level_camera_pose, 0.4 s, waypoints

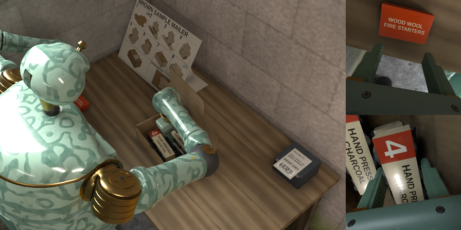R -26 1207 985, 15 98 10, 83 -18 53, 47. L -462 1183 1211, -1 100 -1, 67 0 -74, 57. Base. Camera 1283, -3 74 67, 100 4 0
R493802496515598510583482553047 L385796553499600499567500426057 B500500500

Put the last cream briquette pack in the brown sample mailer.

R493804496515598510583482553037
